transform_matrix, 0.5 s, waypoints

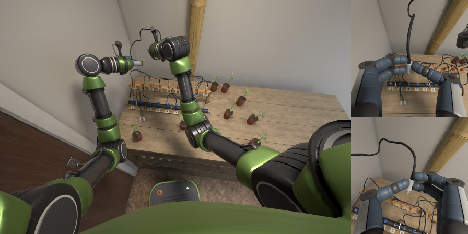R 745 -23 1326, 93 -9 -36, 3 -95 32, 5, tips 0 -8 128, 12 15 130, -12 11 133. L 703 123 1279, 83 -24 -50, -29 -96 -1, 5, tips 0 11 128, 12 -11 130, -12 -12 130. Base. Camera 103 -9 1709, 50 -7 -86, -13 -99 0
right matrix: 0.370 0.032 0.929 0.745 0.310 -0.947 -0.090 -0.023 0.876 0.321 -0.360 1.326; gripper: 0.005; thumb: 0.000 -0.008 0.128; index: 0.012 0.015 0.130; middle: -0.012 0.011 0.133
left matrix: 0.476 -0.289 0.831 0.703 -0.155 -0.957 -0.244 0.123 0.866 -0.013 -0.500 1.279; gripper: 0.005; thumb: 0.000 0.011 0.128; index: 0.012 -0.011 0.130; middle: -0.012 -0.012 0.130
base: 0.000 0.000 0.000

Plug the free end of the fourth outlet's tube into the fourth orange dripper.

right matrix: 0.119 0.260 0.958 0.718 0.393 -0.899 0.195 0.013 0.912 0.353 -0.209 1.200; gripper: 0.000; thumb: 0.000 -0.004 0.125; index: 0.012 0.013 0.129; middle: -0.012 0.002 0.127
left matrix: 0.448 -0.318 0.836 0.690 -0.194 -0.947 -0.256 0.090 0.873 -0.048 -0.486 1.430; gripper: 0.000; thumb: 0.000 0.002 0.123; index: 0.012 -0.003 0.126; middle: -0.012 -0.004 0.126
base: 0.000 0.000 -0.001
